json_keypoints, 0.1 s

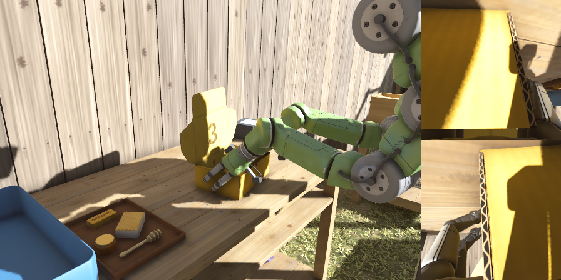R 517 -109 34, 68 7 -73, -2 100 7, 3, tips 18 -11 144, 18 8 142, -18 9 145, -18 -10 142. L 512 111 37, 67 3 -74, -2 100 2, 27, tips 18 22 147, 18 -21 146, -18 -20 147, -18 22 147. Base. Camera 30 887 480, 51 -80 -32, -84 -54 0
{"right": {"points": [436.0, -116.8, 122.0, 517.7, -120.1, 33.5, 517.2, -97.2, 35.1], "thumb": [18.3, -11.3, 144.3], "index": [18.4, 7.7, 141.8], "middle": [-18.4, 9.4, 144.6], "ring": [-18.4, -9.5, 142.1]}, "left": {"points": [431.7, 107.5, 126.0, 512.0, 134.1, 37.7, 512.9, 87.1, 36.8], "thumb": [18.4, 21.6, 146.7], "index": [18.4, -21.5, 146.4], "middle": [-18.4, -19.6, 146.7], "ring": [-18.4, 21.8, 146.9]}, "base": [0.0, 0.0, 0.000]}

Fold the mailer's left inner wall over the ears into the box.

{"right": {"points": [435.8, -116.9, 118.0, 516.9, -118.5, 29.0, 516.5, -98.6, 30.5], "thumb": [18.4, 9.2, 133.5], "index": [18.4, -18.4, 124.8], "middle": [-18.4, -17.2, 130.0], "ring": [-18.4, 13.9, 128.7]}, "left": {"points": [432.0, 110.4, 124.4, 512.5, 135.3, 36.0, 513.4, 89.3, 35.7], "thumb": [18.0, 20.4, 146.2], "index": [18.4, -21.0, 146.9], "middle": [-18.4, -14.5, 146.7], "ring": [-18.4, 20.1, 146.3]}, "base": [0.1, 0.0, 0.000]}
